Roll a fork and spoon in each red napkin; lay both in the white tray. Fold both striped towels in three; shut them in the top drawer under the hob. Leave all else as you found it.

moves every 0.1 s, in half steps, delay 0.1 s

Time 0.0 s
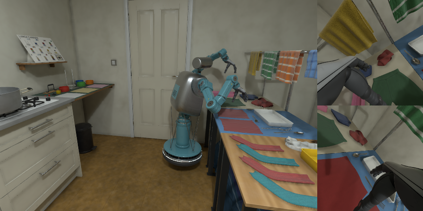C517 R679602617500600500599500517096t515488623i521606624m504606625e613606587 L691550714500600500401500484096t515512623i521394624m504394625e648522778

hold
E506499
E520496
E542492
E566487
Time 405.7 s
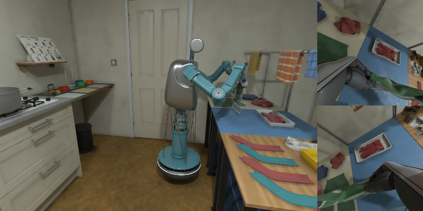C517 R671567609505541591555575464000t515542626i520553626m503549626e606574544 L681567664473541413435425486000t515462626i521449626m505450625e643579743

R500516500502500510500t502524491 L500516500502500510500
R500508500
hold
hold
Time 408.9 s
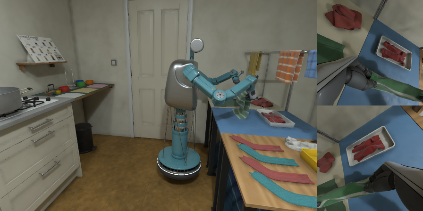C517 R689590605502540592550579465000t515542626i520553626m503549626e610579551 L700590661470539413441421485000t515462626i521449626m505450625e643582737

R530524495 L530524495
R530524495 L530524495
R530524495 L530524495
R530524495 L530524495
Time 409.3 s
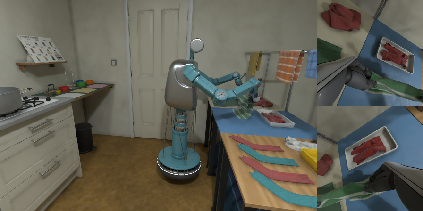C517 R696595603502540592550579465000t515542626i520553626m503549626e613579554 L706595660470539413441421485000t515462626i521449626m505450625e645582733

R530524495 L530524497
R532524494 L530524495
R530524495 L530524495
R532522494 L530522495
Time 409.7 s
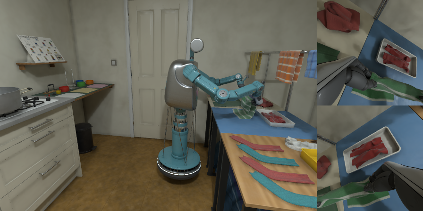C517 R702600602502540592550579465000t515542626i520553626m503549626e617578558 L713600659470539413441421485000t515462626i521449626m505450625e647580729

R530522495 L530522495
R528522495 L530522495
R526518495 L526518495
R520514496 L520514496
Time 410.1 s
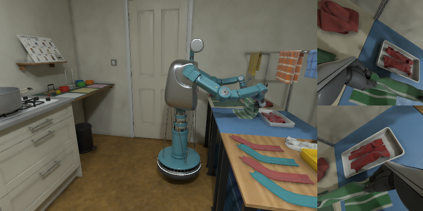C517 R708605601502540592550579465000t515542626i520553626m503549626e621576562 L719605658470539413441421485000t515462626i521449626m505450625e650577724

R514508498 L514510498
R508504499
hold
hold
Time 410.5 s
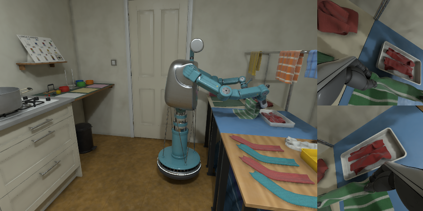C517 R711607601502540592550579465000t515542626i520553626m503549626e624574565 L721607658470539413441421484000t515462626i521449626m505450625e652575721

L500500500
hold
hold
hold
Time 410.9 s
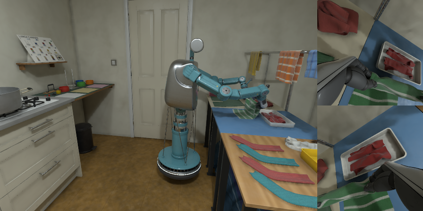C517 R711607601502540592550579465000t515542626i520553626m503549626e624574565 L721607658470539413441421484000t515462626i521449626m505450625e652575721

hold
hold
hold
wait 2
R504504499 L506502499
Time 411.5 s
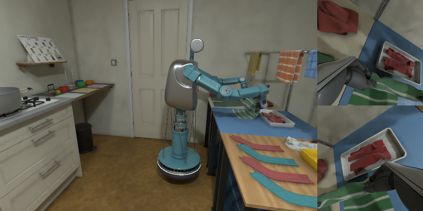C517 R711607601502540592550579465000t515542626i520553626m503549626e624574565 L721607657470539413441421484000t515462626i521449626m505450625e652575721

R510508498 L512506498
R514512498 L514514498
R514518498500500498500 L512520498
R504522499499502494500 L504522499501500494500
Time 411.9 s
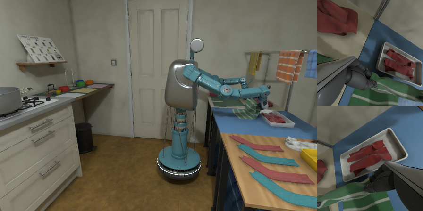C517 R713609600502540592550579465000t515542626i520553626m503549626e625572566 L723609657470539413441421484000t515462626i521449626m505450625e653574719

R492524501496502491500 L492524501500498490500
R482526503496502489500 L481526505500498488500
R478526504496502489500 L476524504500498488500
R476524504496502489500 L476524504500498486500
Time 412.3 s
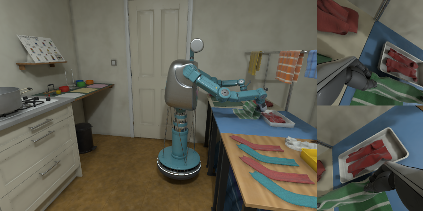C517 R711614601506542591555574462000t515542626i520553626m503549626e622577565 L721614658474542413435425484000t515462626i521449626m505450625e650578721

R474522505496502489500 L474522505498498486500
R472520505498502488500 L473522507498500488500
R472520505498500488500 L472520505498500488500
R472520505498500488500e460524479 L470520505498498488500e467526532
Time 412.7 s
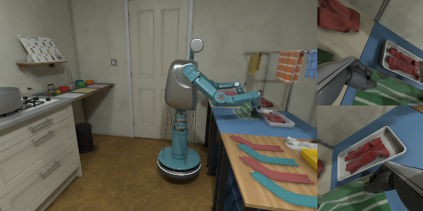C517 R706619602511543589561568459000t515542626i520553626m503549626e613585561 L716619659479543412429432484000t515462626i521449626m505450625e643587727

R470520505496502487500 L470520505500498488500
R468518506496502487500 L468518506500498488500
R470518505498502488500 L468516506498500488500
R472516505498502488500 L470516505498500488500
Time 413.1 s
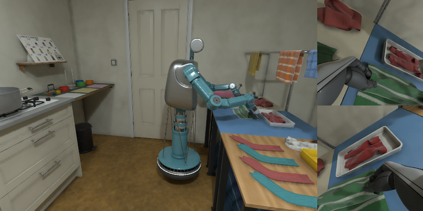C517 R700623603516545588566561457000t515542626i520553626m503549626e605590557 L710623659484544412423439483000t515462626i521449626m505450625e635593733

R470516505496500489500 L470516505500498488500
R470516505496500489500 L468516506500498488500
R470516505498502488500 L468516506498498488500
R470514505498502488500 L470514505498498488500
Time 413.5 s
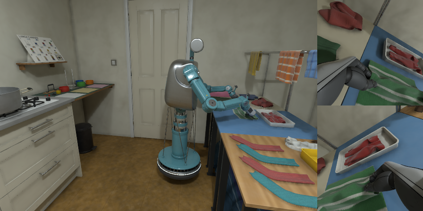C517 R694626604521545587571554455000t515542626i520553626m503549626e596594555 L703626661489545412418446483000t515462626i521449626m505450625e628597738

R468514506498502488500 L470514505498498488500
R468512506498502488500 L468514506498500486500
R468512506496502489500 L468512506500500486500
R472512505496500489500 L470510505500498488500
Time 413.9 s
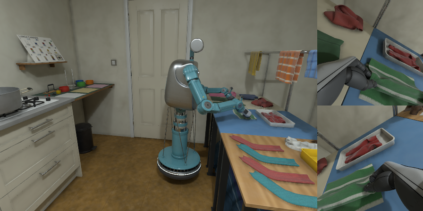C517 R687629605526545586575547453000t515542626i520552626m503549626e587598554 L697629662494545411413454483000t515462626i521449626m505450625e619601742

R474510505498500488500 L474510505498498490500
R478508504499502492500 L480508504
R484504503499502494500 L486506502499500496500
L492502501499500496500
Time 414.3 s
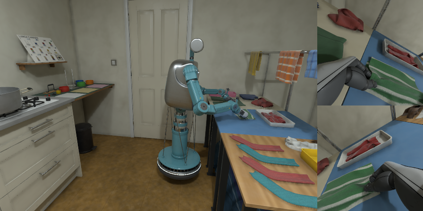C517 R683631606530545584577541451000t515542626i520552626m503549626e580600554 L692631663498544410411459482000t515462626i521449626m505450625e613603745

R498502500
hold
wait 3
R497500496t502521492i500485494m502494496 L499500504t502479492i499513495m500504498
R493500493t501508496i501495497m501502498 L495500509t501490496i500503498m500497499
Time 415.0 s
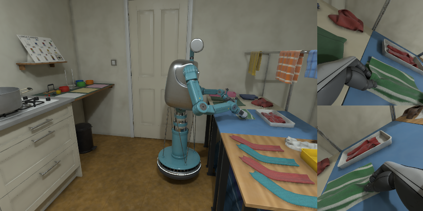C517 R682631606530544584578540451000t515542626i520552626m503549626e579601554 L692631663498544410410460482000t515462626i521449626m505450625e611603745

R490498488t500494498i501507499m501511499 L495500515t501503498i501490500m500489500
R491498481t499488499i499511499m500512499 L498498521t500507499i500487501m500487501
R491496473t499487499i499512499m500513500 L501494526t500508499i500485500m500488501
R491494473t500491500i499508500m500507500 L501492526t500507500i500492499m500494500
